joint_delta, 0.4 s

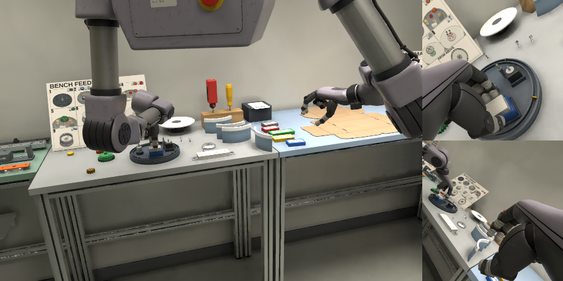R joints -7 34 109 96 -59 -66, 430 -220 177, 25 51 -83, 37 74 56, 40, tips 15 19 124, 23 74 126, 5 75 125, -11 40 66, -27 38 60. L joints -14 4 104 -16 -58 37, 402 334 55, 3 -3 -100, -87 -50 -1, 31, tips 15 -24 124, 23 -70 125, 5 -70 125, -12 -42 56, -28 -39 51. Torso joints 623. Base. Camera -702 -228 503, 90 28 -34, 28 -96 -6

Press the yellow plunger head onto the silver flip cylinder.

R500500500500500500501t500499500i500500500m500500500r500500499l500500500 L500502527505475492505t500504500i500498500m500498500r500502509l500502507 B500500500
